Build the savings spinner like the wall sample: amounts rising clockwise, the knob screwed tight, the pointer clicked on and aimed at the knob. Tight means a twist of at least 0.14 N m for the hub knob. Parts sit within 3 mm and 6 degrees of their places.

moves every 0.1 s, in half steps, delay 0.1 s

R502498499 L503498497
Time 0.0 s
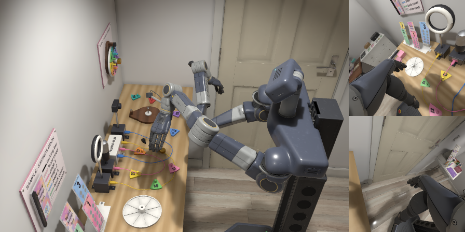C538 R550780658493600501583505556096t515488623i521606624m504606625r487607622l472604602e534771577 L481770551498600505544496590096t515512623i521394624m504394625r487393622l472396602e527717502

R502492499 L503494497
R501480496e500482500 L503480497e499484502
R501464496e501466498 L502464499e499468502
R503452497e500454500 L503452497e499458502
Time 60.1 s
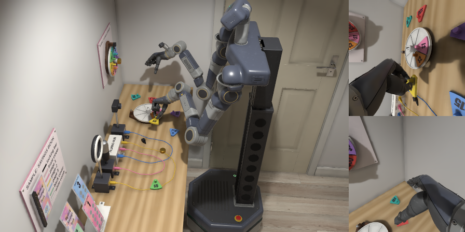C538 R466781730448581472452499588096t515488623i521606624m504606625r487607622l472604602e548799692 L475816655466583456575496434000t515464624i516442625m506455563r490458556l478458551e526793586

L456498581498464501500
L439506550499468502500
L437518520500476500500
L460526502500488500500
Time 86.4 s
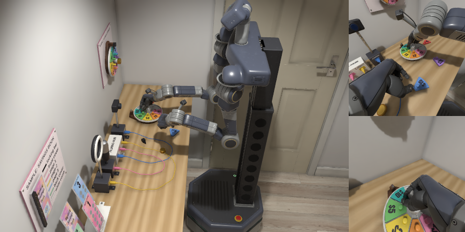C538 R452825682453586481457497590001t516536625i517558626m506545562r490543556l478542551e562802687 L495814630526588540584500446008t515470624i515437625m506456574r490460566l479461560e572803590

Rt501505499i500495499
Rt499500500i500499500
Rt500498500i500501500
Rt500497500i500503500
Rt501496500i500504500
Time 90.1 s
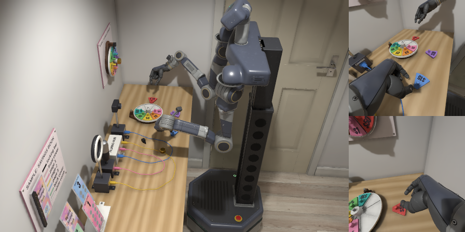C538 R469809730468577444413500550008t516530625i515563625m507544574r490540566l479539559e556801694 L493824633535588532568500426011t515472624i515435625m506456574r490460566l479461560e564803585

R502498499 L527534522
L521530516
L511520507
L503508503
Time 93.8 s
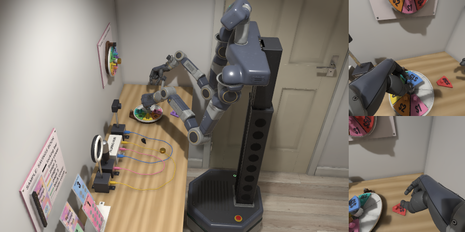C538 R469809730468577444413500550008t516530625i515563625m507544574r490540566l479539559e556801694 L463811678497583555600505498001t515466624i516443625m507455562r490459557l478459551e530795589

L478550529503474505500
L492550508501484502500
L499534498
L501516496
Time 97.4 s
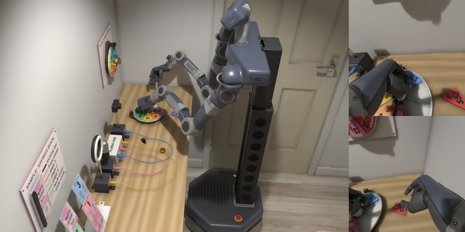C538 R469809730468576444413500550008t516530625i515563625m507544574r490540566l479539559e556801694 L454825688489586550598500522004t515467625i516442626m507455562r490457556l478459551e524791599

hold
Lt500501500i499497500m500501504r500502503l500500502
L502496499t500502500i499496500r500503504l500501503
L502486499i499496500m500501507r500502506l501502506
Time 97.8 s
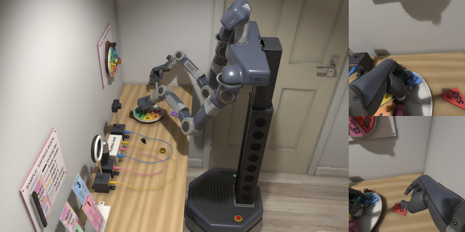C538 R469809730468576444413500550008t516530625i515563625m507544574r490540566l479539559e556801694 L454825688489586550598500522008t515470625i516439626m507455563r490458557l478459551e524791599

L502474499499502502500m500500504
L502464499492520500500t500501500r500500502l500500503
L504462499484540498500m500500502r500500502l500500502
L511466499480552499500r500500502l500500502
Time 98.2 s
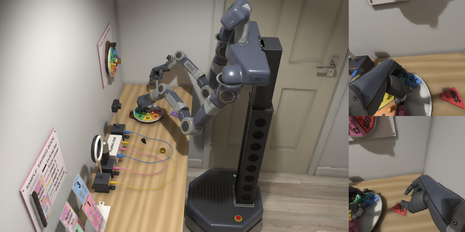C538 R469809730468576444413500550008t516530625i515563625m507544574r490540566l479539559e556801694 L455820688492587548599500516011t515471624i515434626m507456569r490460563l479461557e522790598

L519472497477556500500m500500502r500500502
L526478497478556505500m500500502r500500502
L532486498478556506500m499500502l500500501
L536490497480556507500m499500502e475480485
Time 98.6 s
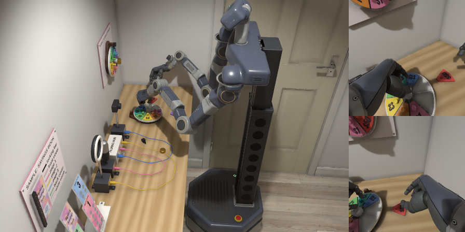C538 R469809730468576444413500550008t516530625i515563625m507544574r490540566l479539559e556801694 L458814687508594533597501476011t515472624i515434626m507456571r490460565l478461559e516786595

L536494497481556509500m500500502
L536498495480556511500
L536498497482556514500m500500501
L538498496485558517500
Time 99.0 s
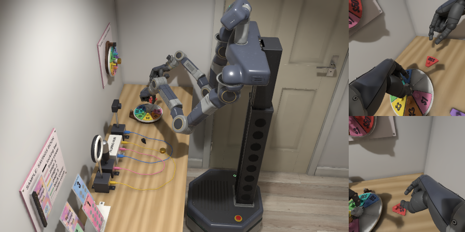C538 R469809730468576444413500550008t516530625i515563625m507544574r490540566l479539559e556801694 L466813686511598514579500438011t515472624i515434626m506456574r490460566l478461560e512783592

L538500496487556519500
L538500496489556520500
L539500494489556520500e490490483
L539500494492556521500e491492481
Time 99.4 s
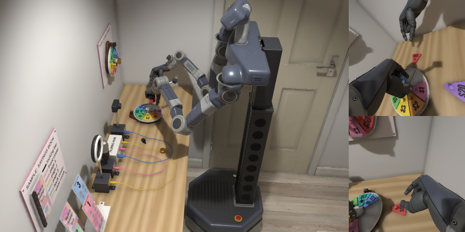C538 R469809730468576444413500550008t516530625i515563625m507544574r490540566l479539559e556801694 L474814685500600501546501411011t515472624i515434626m506456574r490460566l478461560e511781590

L539502492494556521500
L541502492496556522500
L541502492498556522500
L539502492502556523500
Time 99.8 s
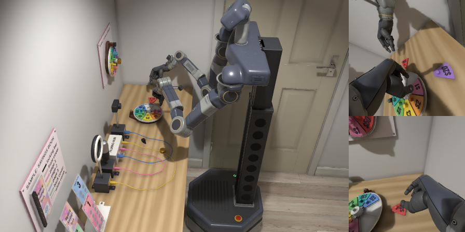C538 R469809730468576444413500550008t516530625i515563625m507544574r490540566l479539559e556801694 L481814684483599500505500400011t515472624i515434626m506456574r490460566l478461560e510781585

L538502489505556522500
L539502487507556520500
L538504489509556521500e505500472
L538506489511556522500
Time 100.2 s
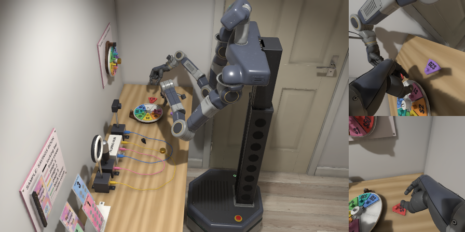C538 R469809730468576444413500550008t516530625i515563625m507544574r490540566l479539559e556801694 L489814682469594513464501407011t515472624i515434626m506456574r490460566l478461560e512782580

L536506489511556520500
L534506488514556516500
L532508488517556515500
L528516489517556515500
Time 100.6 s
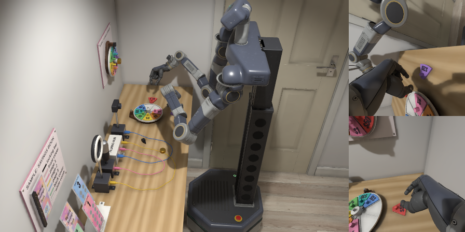C538 R469809730468576444413500550008t516530625i515563625m507544574r490540566l479539559e556801694 L497815681466587535429501430011t515472624i515434626m506456574r490460566l478461560e514783574

L523522490517554513500
L512522493516546508500
L503518497515534506500
L501510498507520504500
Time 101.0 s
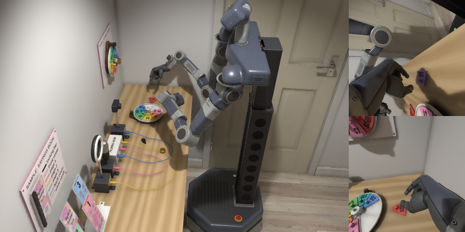C538 R469809730468577444413500550008t516530625i515563625m507544574r490540566l479539559e556801694 L502819680477578558407500462011t515472624i515434626m506456574r490460566l478461560e516784573

hold
L501500498500500500500
hold
hold
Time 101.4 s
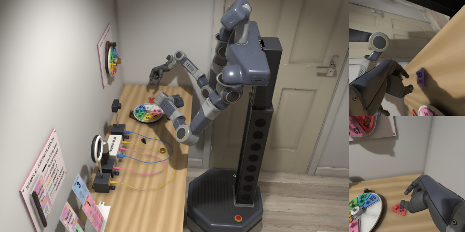C538 R469809730468577444413500550008t516530625i515563625m507544574r490540566l479539559e556801694 L502821680481576562405500470011t515472624i515434626m506456574r490460566l478461560e516784574

hold
hold
L501514502
L498530508e497500510
L496540514
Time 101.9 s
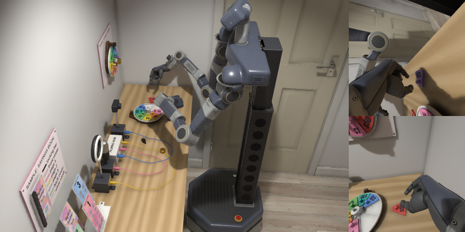C538 R469809730468577444413500550008t516530625i515563625m507544574r490540566l479539559e556801694 L501823680481576562405501470011t515472624i515434626m506456574r490460566l478461560e516785574

L495544519499500502500
L495534517
L497518512
hold
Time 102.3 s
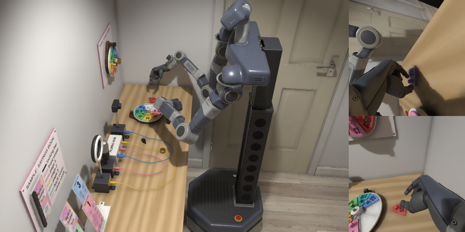C538 R469809730468577444413500550008t516530625i515563625m507544574r490540566l479539559e556801694 L500831684480576562405500470011t515472624i515434626m506456574r490460566l478461560e516785579

L502500501
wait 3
Lt500495500i501507500
hold
L502498499500498500500t500495500i501507500
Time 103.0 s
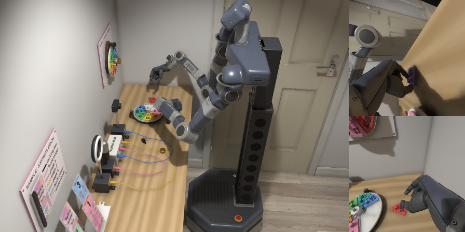C538 R469809730468577444413500550008t516530625i515563625m507544574r490540566l479539559e556801694 L500832685480576562405500470007t515469625i516438626m506456574r490460566l478461560e516785579

Lt500495500i501507500
Lt500495500i501507500
Lt500498499i500504498
L501498498500498500500t501494497i501508496m500500499r500500499l501500499
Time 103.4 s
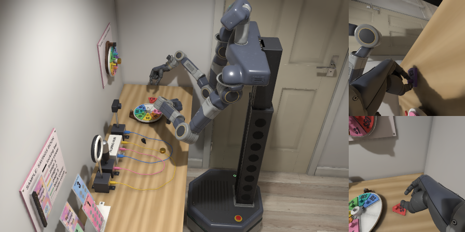C538 R469809730468577444413500550008t516530625i515563625m507544574r490540566l479539559e556801694 L500831685480576562405500469002t515466625i516443627m506456574r490460566l478461560e516785579

Lt501490496i501510495m500500497r500500497l501500497
L502486499500500500500
L502472499500498500500i501509497m500500497r500500497l501500497
L500460500501476498500m500500497r500500497l501500498
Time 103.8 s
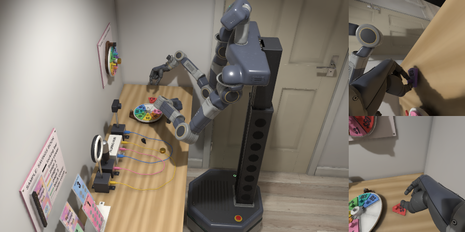C538 R469809730468577444413500550008t516530625i515563625m507544574r490540566l479539559e556801694 L500829685480576561405500468001t515466624i516444625m506456571r490460563l479461557e516785579

L496454501499452496500m500500497l500500498e518508470
L486454505501442496500m500500497r500500497l500500498
L473460509501442496500
L462472511502442494500m500500497r500499497l500499498
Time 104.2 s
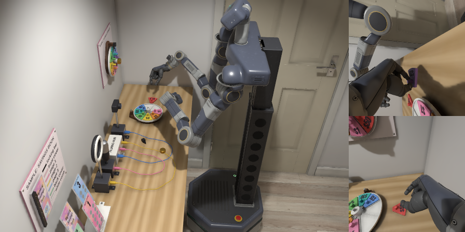C538 R469808730468576444413500550008t516530625i515563625m507544574r490540566l479539559e556801694 L497820685462577551421502438001t515466624i516444625m506456568r490460560l479460554e519787574

L455482513503440495500
L455488513503440497500
L455488513503440497500m500500497r499499499l500499498
L453490512503440497500
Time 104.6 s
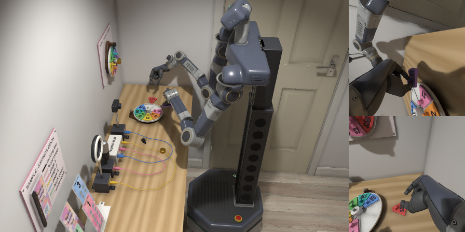C538 R469809730468577444413500550008t516530625i515563625m507544574r490540566l479539559e556801694 L486817688446578532456506411001t515466624i516444625m506456566r490459557l479459553e523790576

L451492514503440497500
L449492513502440499500m500499499r500499499
L449492511502440499500
L449496511504440499500
